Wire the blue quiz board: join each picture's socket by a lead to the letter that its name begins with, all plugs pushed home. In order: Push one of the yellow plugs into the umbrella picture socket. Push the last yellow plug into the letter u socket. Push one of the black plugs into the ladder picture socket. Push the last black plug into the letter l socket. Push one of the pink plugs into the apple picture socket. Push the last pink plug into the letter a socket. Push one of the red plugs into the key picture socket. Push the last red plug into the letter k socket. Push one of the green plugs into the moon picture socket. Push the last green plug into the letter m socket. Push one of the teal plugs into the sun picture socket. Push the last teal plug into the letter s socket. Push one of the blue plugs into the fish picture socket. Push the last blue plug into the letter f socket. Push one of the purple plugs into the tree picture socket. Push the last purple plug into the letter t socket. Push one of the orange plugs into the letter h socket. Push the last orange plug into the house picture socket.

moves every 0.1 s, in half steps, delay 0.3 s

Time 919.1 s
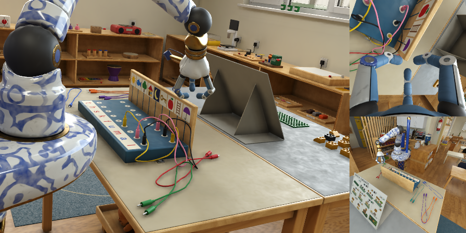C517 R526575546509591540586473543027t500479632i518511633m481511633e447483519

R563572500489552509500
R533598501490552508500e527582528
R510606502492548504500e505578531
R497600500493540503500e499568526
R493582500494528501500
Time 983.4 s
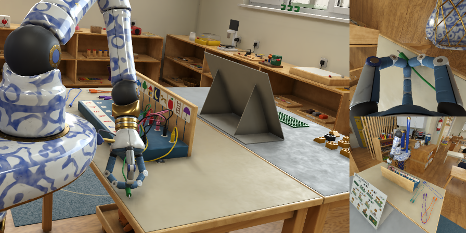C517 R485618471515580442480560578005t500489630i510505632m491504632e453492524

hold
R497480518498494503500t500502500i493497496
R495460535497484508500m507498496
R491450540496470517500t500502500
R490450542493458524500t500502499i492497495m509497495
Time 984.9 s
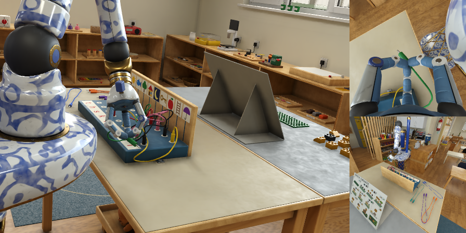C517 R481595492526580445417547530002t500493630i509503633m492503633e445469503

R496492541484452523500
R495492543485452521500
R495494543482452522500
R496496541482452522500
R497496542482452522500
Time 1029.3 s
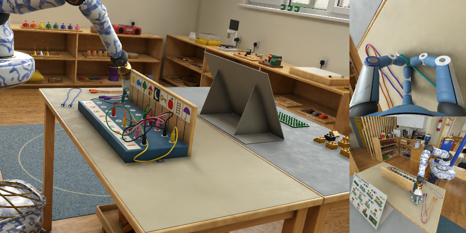C517 R476623694538580547450560438013t500486633i513506633m487506633e413512628

R502496501t500503498i495498496m505498496
R502488501
R500480500t500504498i495498496m505498496
R498474499i494498496m506498496
R500470500t500503499i493497496m507497496
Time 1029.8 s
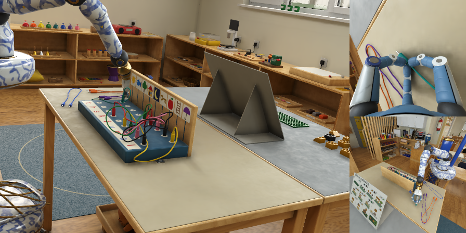C517 R476623694538580547450560438007t500487632i510504633m490504633e413512628

R499470502t500503498i493497495m508497495
R499482502t500504498i492496494m509496494
Rt500504498i491496494
Rt500503499i490496494m509496494
Rt500503499
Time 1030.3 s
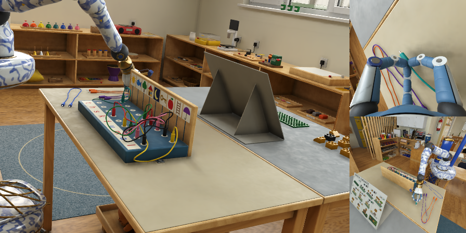C517 R476616694538580547450560438004t500490631i509504632m491504633e411506628

R498496499m510496493
R495474494497496498500i490496493
R491446489493490493500t500503499
R484420484486480485500
R477410477479470478500
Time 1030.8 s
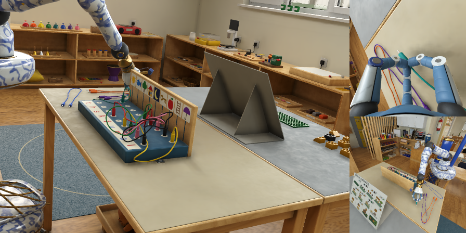C517 R476616694538580547450560438002t500492630i509503633m491503633e410506628

R464418467474462471500
R454436458471460472500
R444456451470460474500
R441474448471460475500
R441486445470460474500e450454498
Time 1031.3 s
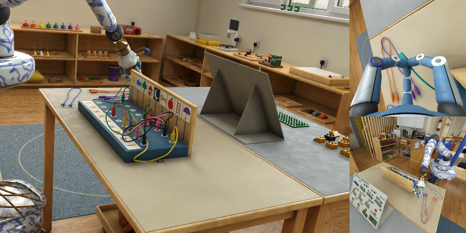C517 R470596688542580543476556421002t500493630i509503633m491503633e399487626

R442492447469460475500e451456517
R446496449467460477500e457462523
R449498447467460477500
R456498441467462477500
R463496439466462478500
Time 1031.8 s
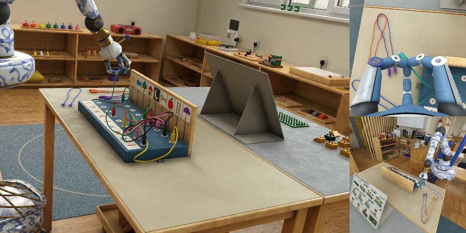C517 R455588674548579537521531407002t500493630i509503633m491503633e384472626

R474496437466462478500
R484498432465462480500
R494498429464462482500
R503496426462462481500
R512496428462462481500
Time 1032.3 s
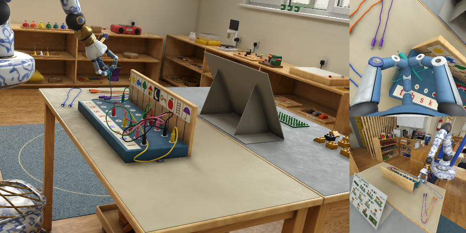C517 R444587658554578531557494418002t500493630i509503633m491503633e375465630

R518498427464464482500
R519498425463464483500
R520500423461464482500
R520506421461464482500
R521516419460464484500
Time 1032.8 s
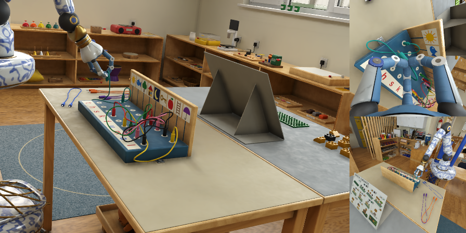C517 R445587638558577525577458452002t500493630i509503633m491503633e373465627

R518538430462466488500
R515558444465470487500
R509562463474478491500
R504552481485488494500
R499530494
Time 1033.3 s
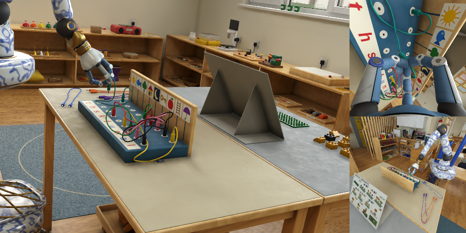C517 R451591617563576518577436499002t500493630i509503633m491503633e380471622

R500510500
hold
hold
hold
hold
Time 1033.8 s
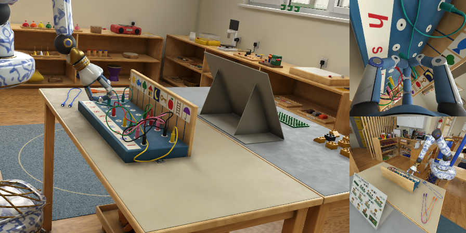C517 R452602611565574516573433516002t500493630i509503633m491503633e390479620

hold
R499504502502502501500
R498508503503506502500
R500510503
R502508501
R503506500501500498500
R503506500
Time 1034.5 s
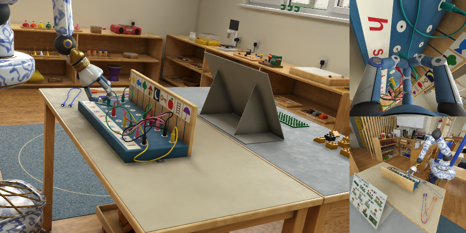C517 R452603612565575515574434513002t500493630i509503633m491503633e390480620

R501508498
R500506500
hold
R499502502
hold
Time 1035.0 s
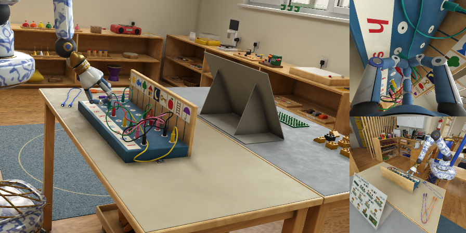C517 R453605611565574515573433512002t500493630i509503633m491503633e392481620

hold
R500506500
R500510500
R500514500
R500516500
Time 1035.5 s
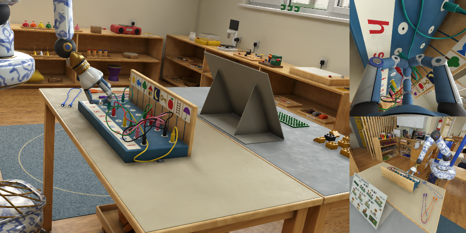C517 R453606612565574515573433512002t500493630i509504633m491504633e392482620

R498516499
R500518500
R500518500
R500516500
R500512500
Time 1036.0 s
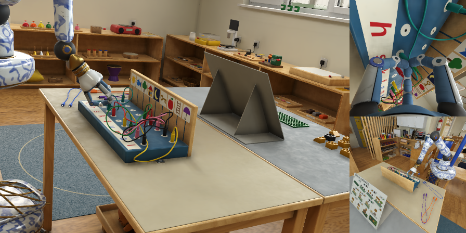C517 R453608611566574515573433512002t500494629i509505632m491505632e394483619

hold
hold
R500502500t500501500i491495494m509495494
R500496500500500500500t500494501i498499497m502499497
R500494500t500488504i506504500m494504500
R497492498t500486504i509507500m491506500
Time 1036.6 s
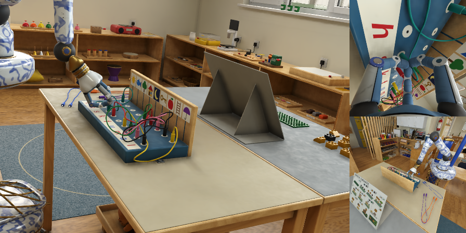C517 R452609611566574515573433513002t500494629i509505632m491505632e395484619

R494486498t500489503i510507501m490507501
R491482499t500495500i506504501m494504501
R487474498
R483470500497498500500
R473486517489494502500
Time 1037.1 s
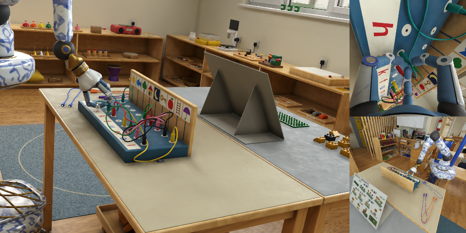C517 R452607611566574515573433513022t500480633i516509632m484509632e393483619

R465504539480490503500
R465512546468484507500
R465512542459478510500
R468510538455474512500
R471508538454474514500
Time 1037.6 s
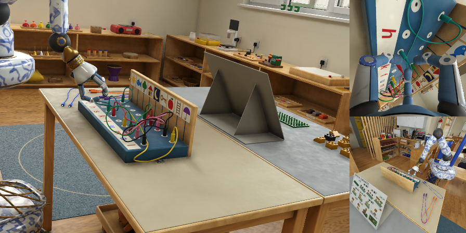C517 R445603615564576512573435521027t500479632i519511633m482511633e389477625

R473506535454474516500
R474506533454472519500
R476508534456472520500
R476508534458472521500
R477506533458472524500
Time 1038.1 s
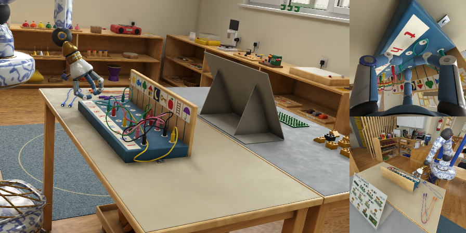C517 R436606625555583493569460561027t500479632i519511633m482511633e389475649

R477506533460470525500
R478506534461470527500
R478506534462472529500
R477506535464472530500
R476506534465472532500
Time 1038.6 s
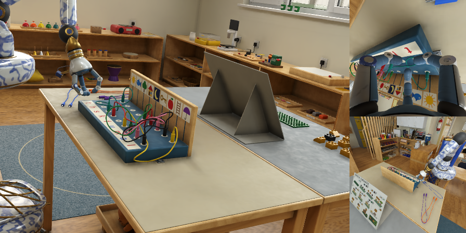C517 R429608633542587474551501586027t500479632i519511633m482511633e382480678

R476508534467472536500
R475510539469472537500
R474510540472472539500
R470510542475474539500
R468510541481480530500
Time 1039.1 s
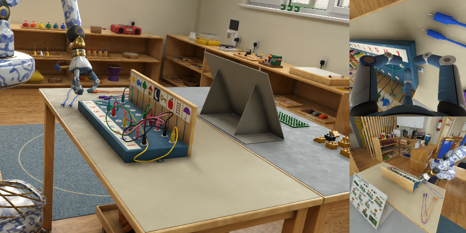C517 R422609641526585454520542589027t500479632i519511633m482511633e371487697

R471510538488486521500
R484508523495494511500
hold
R500500500
hold
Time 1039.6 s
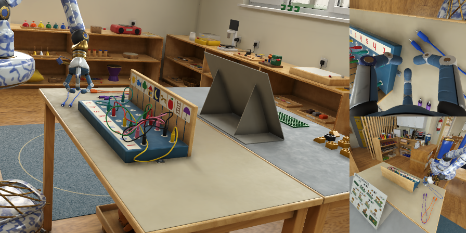C517 R413612652513580441485560578027t500479632i519511633m482511633e367491703

hold
hold
hold
R494510491500504500500
R488522482500508500500
R486528478500510500500
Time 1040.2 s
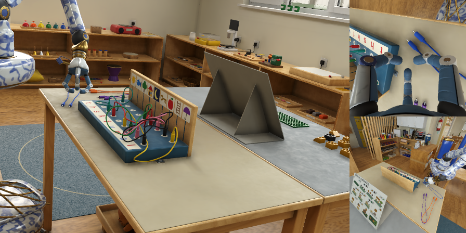C517 R412612653512580441484560578027t500479632i519511633m482511633e367491703

R488530479500512500500
R493530483502510501500
R498528489
R500522493
R499518494t500504500i498498500m502499500
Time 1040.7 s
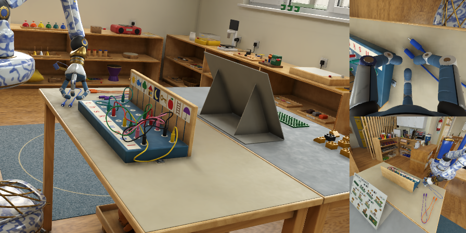C517 R409619648506579440491561579027t500479632i519511633m482511633e372496704

R500512497t500506500i496497500m504497500
R501506498i496498500
Rt500504500i495499500m504498500
R501506498t500504500i495499500m505498500
Ri495499500
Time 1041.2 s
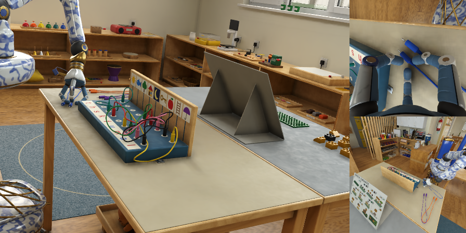C517 R409624647505580440492560580021t500483632i517508632m483509633e375501705

R501506498498500499500t500504500i495499500m505499500
R501504498t500504500i495500500m505499500
R501500498t500499500i499502500m505499500
R502496497m504498500
R501490498t500498500m504498500
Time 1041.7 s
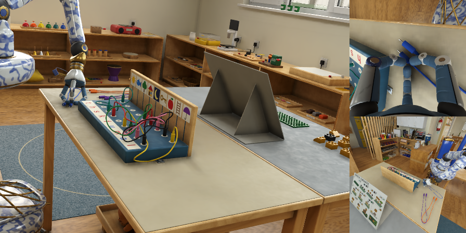C517 R409624647505580440492560580010t500488633i513505632m489505632e376501705

R500480500m504497500
R500472500t500501499i498500499m501499499
R500470500t500504498i494497497m504498496
R500472500t500506496i491495494m507497493
R498484499t500506497i490495494m509496493
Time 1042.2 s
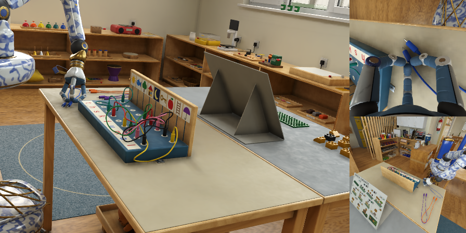C517 R409621647506580440492560580008t500487633i513507633m494503633e375499704

hold
Rt500500501i496499498m504500498
hold
R503496500501500498500t500502498i493497495m507499495
R514478498502502497500t500504497i491496494m509497493
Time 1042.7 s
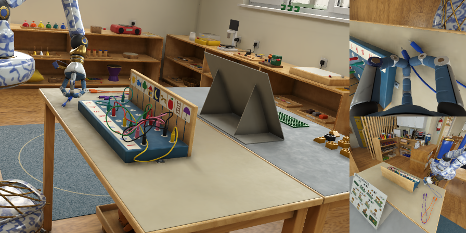C517 R409616647506580440492560579004t500491631i512505632m493501632e372494702

R529460494507504493500
R543442491518508481500
R550430489528514471500
R551428487535518468500
R552436486536518470500
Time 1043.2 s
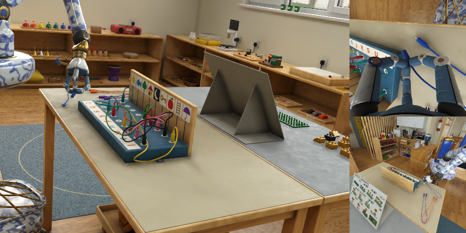C517 R414610646508582444496557582004t500491631i512505632m493501632e372490699

R554446487538520471500
R555454485541520473500
R558462485542520476500
R562470482542520479500
R558480485540518482500
